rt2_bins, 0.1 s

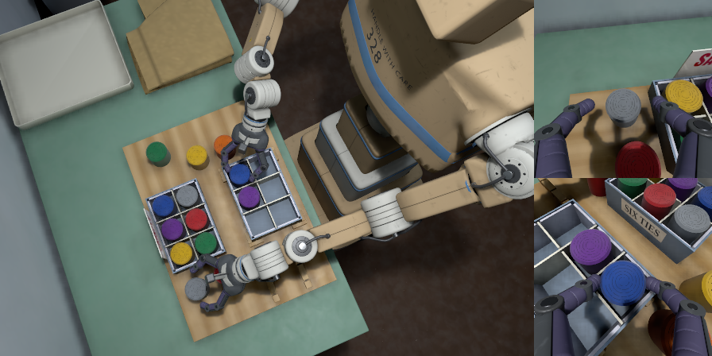R 435 -35 77, 49 43 -75, 66 -75 0, 51, tips 0 -34 146, 0 34 146. L 650 184 108, 74 -11 -67, -15 -99 0, 70, tips 0 44 146, 0 -43 147. Base. Camera 510 270 1315, -10 -20 -97, -89 45 0

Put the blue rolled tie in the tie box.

0 128 128 128 128 128 128 140 128 126 128 128 130 128 128 128 128 128 128 128 112 128 128 128 128 128 128 128 128 128
